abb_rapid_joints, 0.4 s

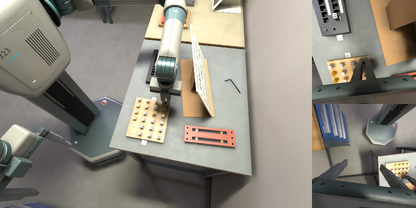R joints 102 58 -77 138 -68 100 -97, 393 -261 1074, 0 0 -100, 0 100 0, 128. L joints 85 38 -100 111 81 -79 -1, 549 168 835, 0 0 -100, 97 26 0, 11. Torso joints 687. Base. Camera 701 -162 1540, -24 38 -89, 89 44 -5
T_ROB_R: MoveAbsJ [101.7,57.6,-76.9,138.1,-68.5,100.3,-96.7], vmax, fine, tool0;
T_ROB_R: g_MoveTo 128.0;
T_ROB_L: MoveAbsJ [84.7,38.0,-100.1,111.2,81.2,-79.0,-0.6], vmax, fine, tool0;
T_ROB_L: g_MoveTo 10.9;
Set_torso [687.4];
Set_base [0.0,0.0,0.0];

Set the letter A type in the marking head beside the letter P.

T_ROB_R: MoveAbsJ [101.8,57.5,-76.9,138.1,-68.4,100.3,-96.7], vmax, fine, tool0;
T_ROB_L: MoveAbsJ [88.5,41.2,-97.8,115.3,84.9,-82.0,-0.4], vmax, fine, tool0;
T_ROB_L: g_MoveTo 7.0;
